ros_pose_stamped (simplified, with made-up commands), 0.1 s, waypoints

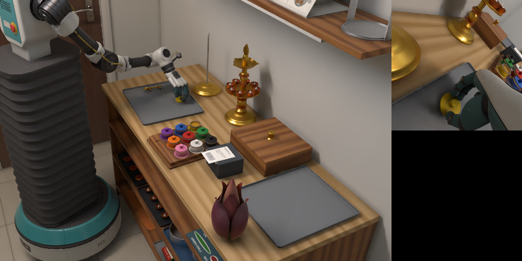R 516 -369 818, 0 0 -100, 3 -100 0, 28, tips 15 25 124, 24 68 125, 6 69 125, -10 40 66, -22 39 59. Base. Camera -891 -1726 1924, 62 55 -56, 67 -74 2
pose: {position: {x: 0.5162, y: -0.3693, z: 0.8185}, orientation: {x: -1.000, y: -0.014, z: 0.001, w: 0.001}}
gripper: {position: 0.0283}
thumb: {thumb_x: 0.0151, thumb_y: 0.0252, thumb_z: 0.1241}
index: {index_x: 0.0239, index_y: 0.0684, index_z: 0.1253}
middle: {middle_x: 0.0059, middle_y: 0.0686, middle_z: 0.1251}
ring: {ring_x: -0.0098, ring_y: 0.0402, ring_z: 0.0658}
little: {little_x: -0.0217, little_y: 0.0388, little_z: 0.0594}
base: {forward: 0.0000, left: 0.0000, turn_left: 0.000}

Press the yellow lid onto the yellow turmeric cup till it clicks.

pose: {position: {x: 0.5162, y: -0.3692, z: 0.8182}, orientation: {x: -1.000, y: -0.009, z: -0.001, w: 0.001}}
gripper: {position: 0.0269}
thumb: {thumb_x: 0.0151, thumb_y: 0.0273, thumb_z: 0.1241}
index: {index_x: 0.0239, index_y: 0.0659, index_z: 0.1253}
middle: {middle_x: 0.0059, middle_y: 0.0661, middle_z: 0.1251}
ring: {ring_x: -0.0098, ring_y: 0.0404, ring_z: 0.0651}
little: {little_x: -0.0216, little_y: 0.0388, little_z: 0.0594}
base: {forward: 0.0001, left: -0.0001, turn_left: 0.001}
